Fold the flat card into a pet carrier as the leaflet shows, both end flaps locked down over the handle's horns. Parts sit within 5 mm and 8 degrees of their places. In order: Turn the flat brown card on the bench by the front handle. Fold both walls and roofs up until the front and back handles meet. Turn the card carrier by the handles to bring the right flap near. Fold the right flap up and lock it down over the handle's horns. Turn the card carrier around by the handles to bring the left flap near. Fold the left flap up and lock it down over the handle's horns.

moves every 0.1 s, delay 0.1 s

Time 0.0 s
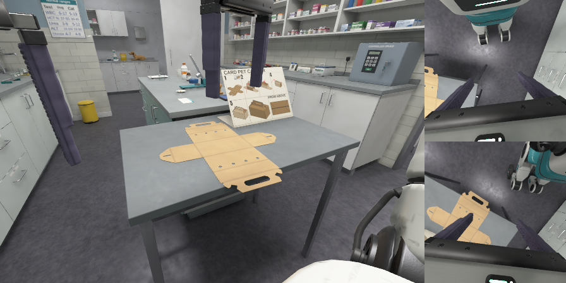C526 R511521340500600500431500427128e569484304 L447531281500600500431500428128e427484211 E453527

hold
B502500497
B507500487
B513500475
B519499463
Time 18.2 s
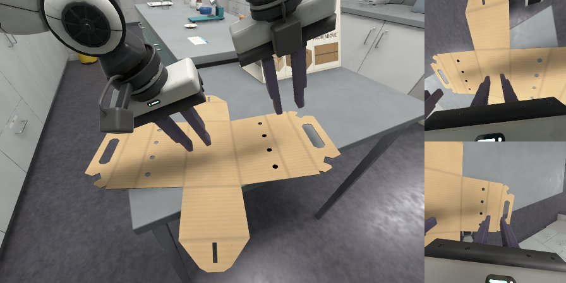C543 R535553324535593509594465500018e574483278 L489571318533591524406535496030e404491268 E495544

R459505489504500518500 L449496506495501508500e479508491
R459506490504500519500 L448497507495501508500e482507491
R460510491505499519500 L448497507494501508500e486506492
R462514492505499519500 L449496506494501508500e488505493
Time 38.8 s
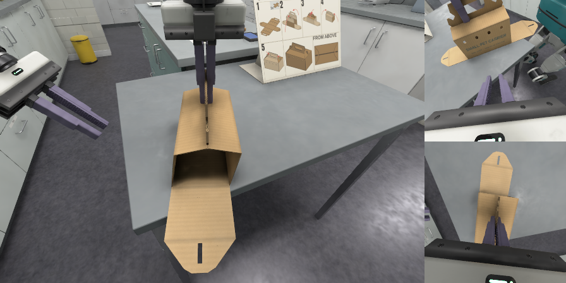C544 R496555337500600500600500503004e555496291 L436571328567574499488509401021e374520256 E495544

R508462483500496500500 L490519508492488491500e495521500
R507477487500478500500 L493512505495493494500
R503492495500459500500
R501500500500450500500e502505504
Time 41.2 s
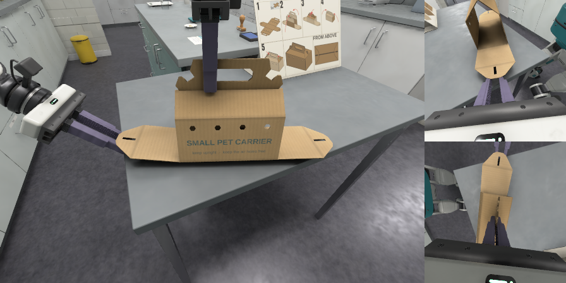C544 R498549332500600500498500600004e560497292 L448582328574567501502500400021e372529256 E495544

R501529500 L503480500500500499500
R500528500 L505478501
R500519500 L511471501500500497500
R500509500 L518464501500500496500
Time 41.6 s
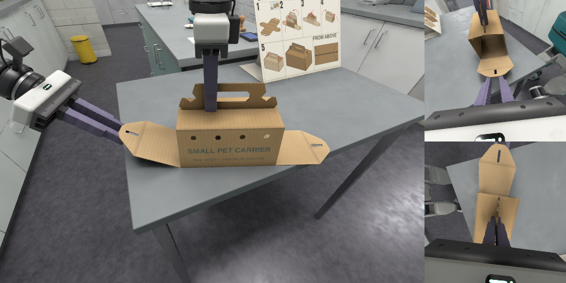C543 R498560332500600500498500600004e563501294 L450573328575566502502500400021e373526257 E495544

L524464501500500496500e504497505
L530467501500500496500e506501510
L534473502500500495500e507501511
L538477502500500495500e510501515
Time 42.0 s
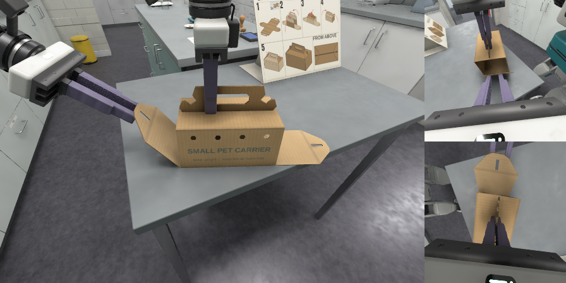C543 R498560332500600501498499600004e563502295 L461558328579561502502500400021e375524259 E495544

L541484501500500496500e511502516
L540489502
L529493502
L516496501
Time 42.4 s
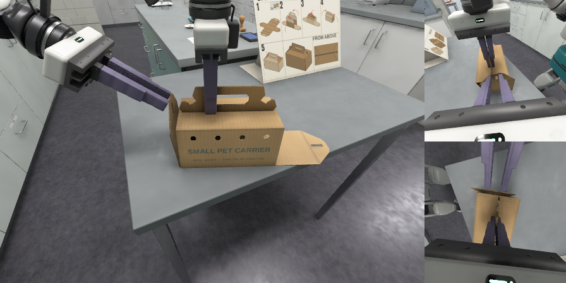C543 R498560332500600501498499600004e563502295 L478551329582558501502500400021e380524266 E495544

L506499500
L502500500
hold
hold
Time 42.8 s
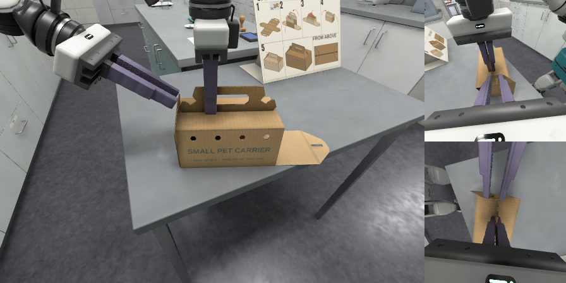C543 R498560332500600501498499600004e563502295 L481551329582558502502500400021e382523268 E495544

R500503497
R500503495 L501500499
R500502494 L502500499
R500502494 L502500499
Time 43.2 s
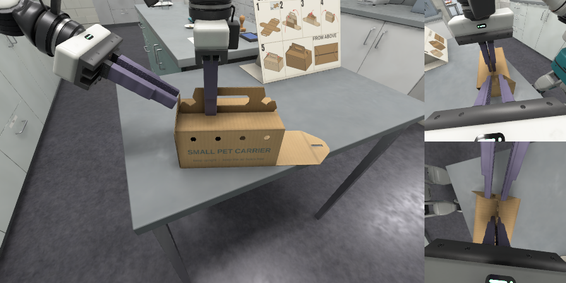C543 R498561331500600501498499600004e564502295 L481551328582558502502500400021e382523268 E495544

R500502494 L502501499
R500503493
R500503493 L501500499
R500502494 L502500499
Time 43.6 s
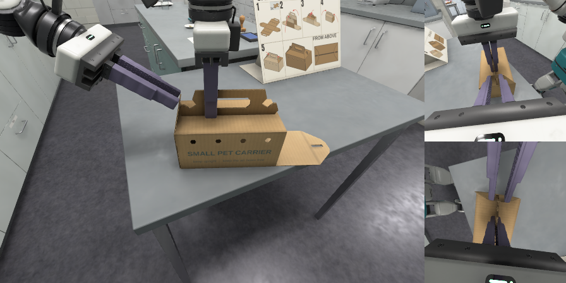C543 R498561329500600501498499600004e565502294 L482551328582558502502500400021e382523268 E495544

L506501499
L509502500
L510503500
L510503500
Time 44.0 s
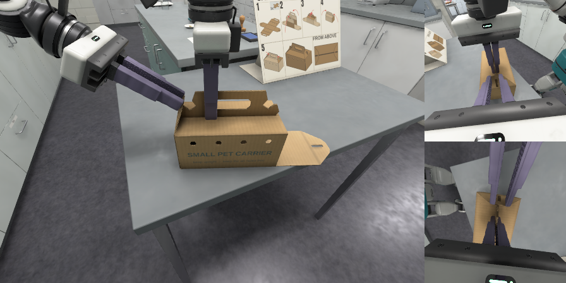C543 R499560328500600501498499600004e565501294 L484551328582558502502500400021e382523268 E495544

L507502500
hold
hold
L504501499
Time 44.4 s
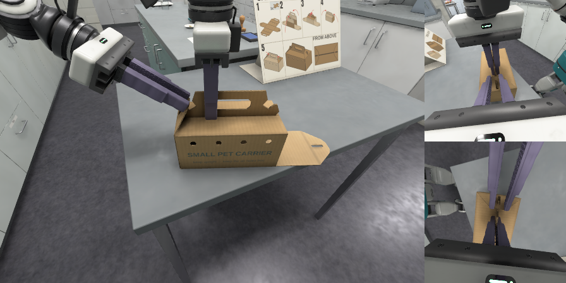C543 R499560328500600500498500600004e566501294 L487552328582558502502500400021e383523270 E495544

L507504498
L508506499
L506507500
L505506500
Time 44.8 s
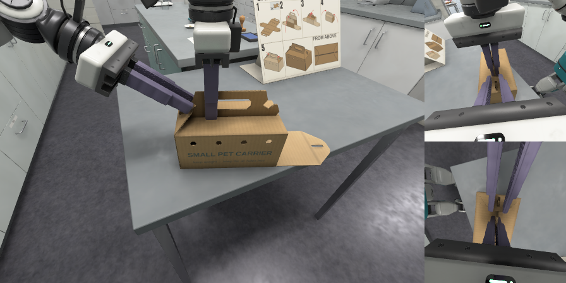C543 R499560328500600500498500600004e566501294 L489553327582558502502500400021e384523270 E495544

hold
hold
L485494499
R499501500 L466486499500500501500e488495485
R499492499 L454486500500500502500
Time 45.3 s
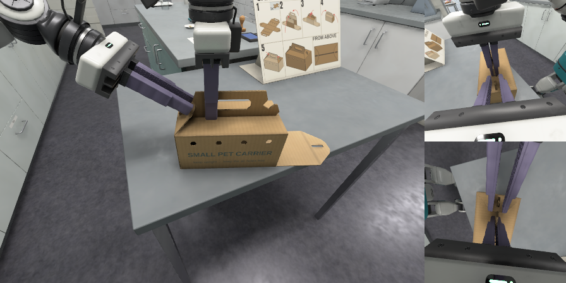C543 R498560327500600500498500600004e565501294 L487553327582558501502500400021e383524269 E495544

R500481499 L452493498500500502500
R500475500 L451500498500500502500
R500476500500503500500 L452506498499500502500
R500485501500521500500 L454511499499500502500
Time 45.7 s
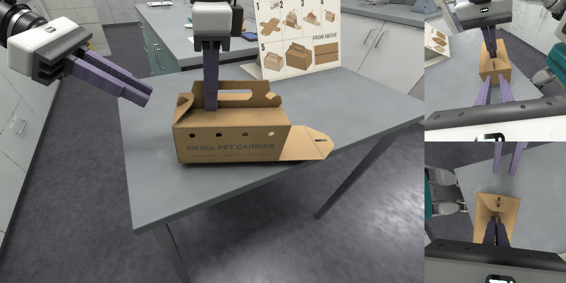C543 R498554327500600500498500600004e564499293 L466549326580560502502500400021e376524261 E495544

R500495501500541500500e496489493 L455516499500500503500e490505485
R500500500500550499500e497488492 L457522499e491506486
R500500500500551500500 L459525498500500502500e492509489
R500500500500551500500 L459528498500500503500e493510490
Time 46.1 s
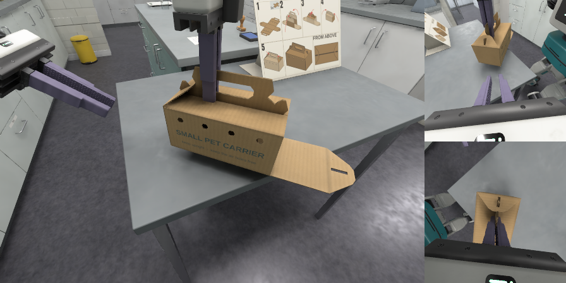C543 R498550327500600500556500583004e562494289 L444557326578562502503500400021e370528253 E495544

R500500500500551500500 L460528499500500503500e495508493
R500500500500551499500 L460528499
R500500500500552499500 L460528499500500502500
R500500500500552500500 L460528499499500503500
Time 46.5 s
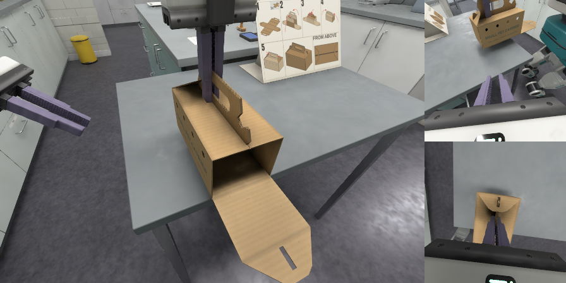C544 R498550327500600500596500529004e561490287 L428567326576564502503500400021e368531250 E495544

R501499500501551500500 L463525498499500503500
R500500500500551500500e494488490 L477515499
R500500500500551500500 L492505500
R500500500500552500500 L500501500
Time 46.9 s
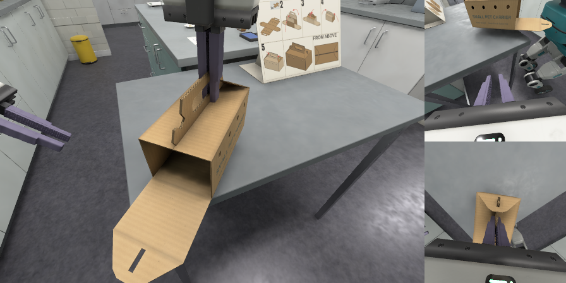C544 R498550327500600500588500453004e559486283 L413577325575566502503500400021e368534249 E495544

R500500500500552500500
R500499500500551500500
R500500500500547500500
R501500500500530500500
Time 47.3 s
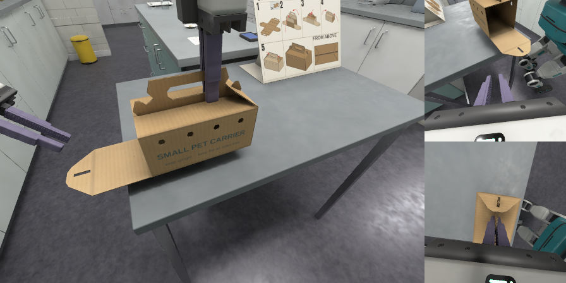C544 R498550327500600500529500404004e556482279 L413578325574567502503500400021e368534249 E495544

hold
R500500499499501500500
hold
R499500500500500500500
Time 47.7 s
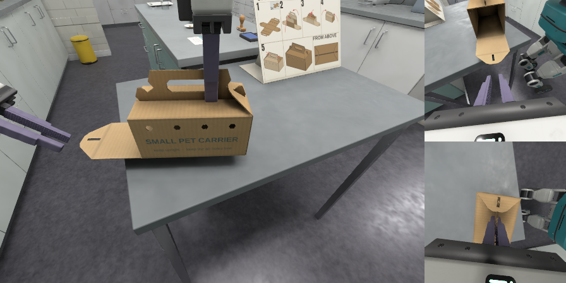C544 R499550327500600500503500400004e555481278 L413578325574567502503500400021e368534249 E495544

hold
L501501500
L508506501
L516512501
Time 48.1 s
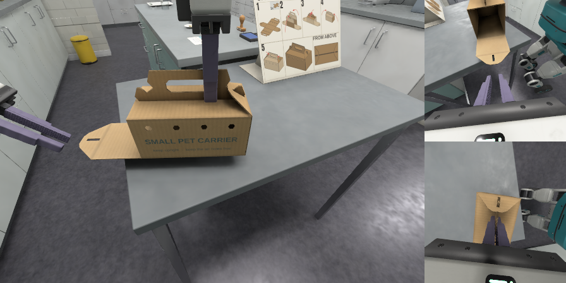C544 R498550327500600500503500400004e555481278 L414578325574567502503500400021e368534249 E495544

L521512501
L522508500
L523504500
R500502500 L523500501e501497501
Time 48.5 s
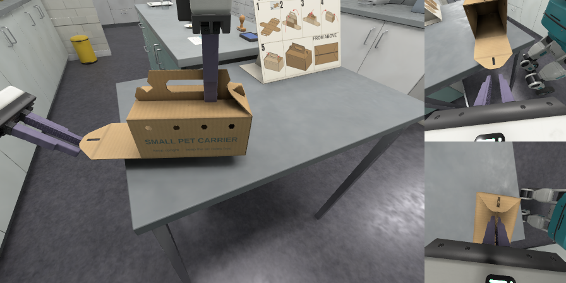C544 R498550327500600500503500400004e555481278 L422582326574567501502500400021e368536249 E495544

R500511500 L516491501e501495501
R501520500e501502501 L507483500e501494501
R500524500 L504480500501500499500e500495500
R500522500 L505479500e501493502
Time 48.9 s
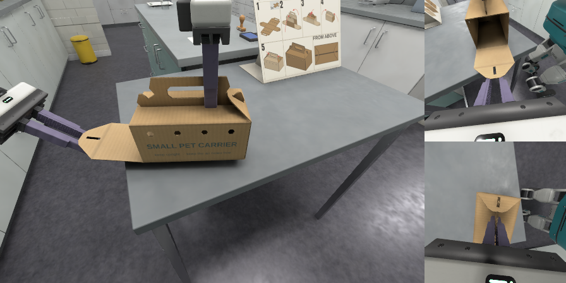C544 R499554327500600500503500400004e555481279 L429579326574567502503500400021e368534250 E495544

R500514500 L511472501500500497500
L518464501500500496500
L525463501500500495500
L530467501500500495500
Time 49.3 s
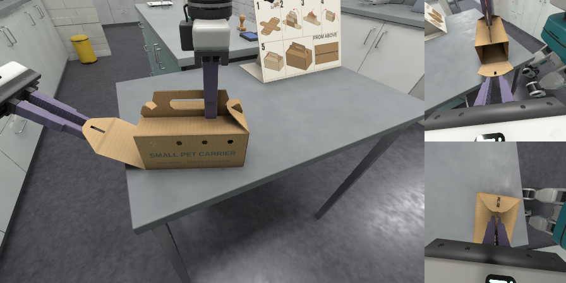C544 R498560327500600500503500400004e555482280 L434566326577564502503500400021e369531251 E495544

L534472501500501495500
L538477501500500496500
L541484501500500497500e507490510
L540489502
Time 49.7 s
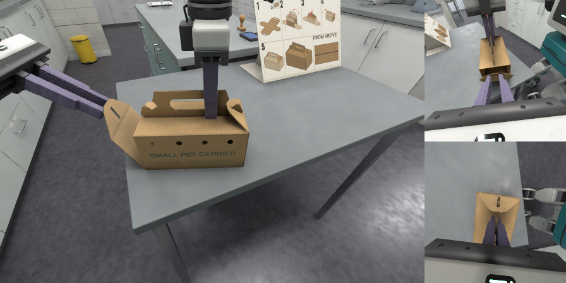C543 R498560327500600500503500400004e555482280 L448554326581559502502500400021e371528255 E495544

L529493502500500499500
L518497501
L512499500
L511501500
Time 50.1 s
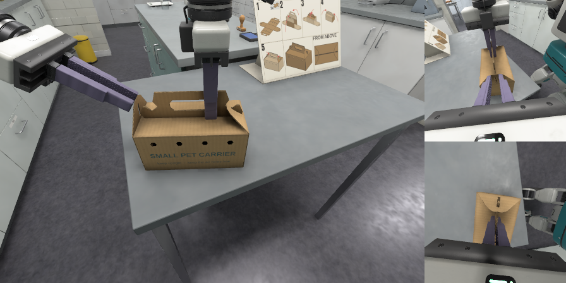C543 R498560327500600500503500400004e555482280 L461551326581558502502500400021e374525259 E495544

L510502500
L510503501
L510504501
L510504501
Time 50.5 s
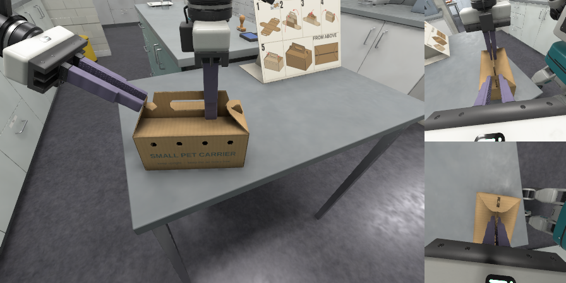C543 R498560327500600500503500400004e555482280 L466551327582558502502500400021e375525260 E495544

L509505500
L508507500
L505506500
hold
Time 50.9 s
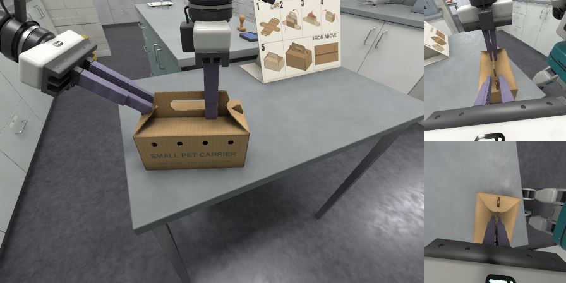C543 R499560327500600500503500400004e556482280 L469553327582558502503500400021e376526262 E495544

hold
L485491499
R499500500500500500531 L469478499
L461470499
